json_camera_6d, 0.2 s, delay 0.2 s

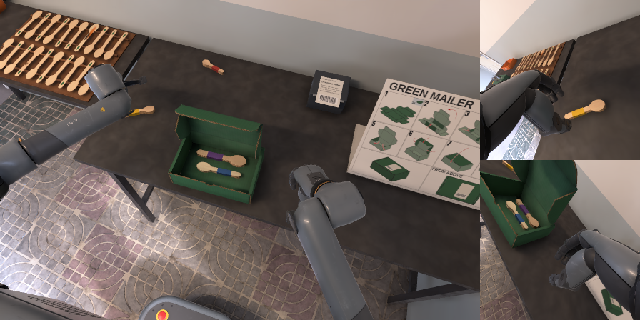R 151 85 798, 0 47 88, -18 -87 47, 30, tips 16 23 124, 26 70 125, 6 70 125, -15 70 121. L -366 -193 999, 0 47 88, 43 80 -43, 48, tips 16 -14 122, 26 -79 125, 6 -78 125, -15 -77 121. Base. Camera 1659, 0 -47 -88
{"right": {"position": [0.151, 0.085, 0.798], "rotation": [-0.984, 0.155, -0.085, -0.177, -0.867, 0.466], "gripper": 0.030, "thumb": [0.016, 0.023, 0.124], "index": [0.026, 0.070, 0.125], "middle": [0.006, 0.070, 0.125], "ring": [-0.015, 0.070, 0.121]}, "left": {"position": [-0.366, -0.193, 0.999], "rotation": [0.903, -0.378, 0.205, 0.430, 0.796, -0.426], "gripper": 0.048, "thumb": [0.016, -0.014, 0.122], "index": [0.026, -0.079, 0.125], "middle": [0.006, -0.078, 0.125], "ring": [-0.015, -0.077, 0.121]}, "base": [0.000, 0.000, 0.000]}

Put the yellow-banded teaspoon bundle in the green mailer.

{"right": {"position": [0.151, 0.085, 0.798], "rotation": [-0.984, 0.155, -0.085, -0.176, -0.867, 0.466], "gripper": 0.031, "thumb": [0.017, 0.023, 0.124], "index": [0.025, 0.070, 0.125], "middle": [0.006, 0.071, 0.125], "ring": [-0.015, 0.070, 0.121]}, "left": {"position": [-0.360, -0.182, 1.045], "rotation": [0.971, -0.210, 0.113, 0.239, 0.859, -0.454], "gripper": 0.046, "thumb": [0.016, -0.015, 0.123], "index": [0.026, -0.079, 0.125], "middle": [0.006, -0.077, 0.125], "ring": [-0.015, -0.077, 0.121]}, "base": [0.000, 0.000, -0.001]}
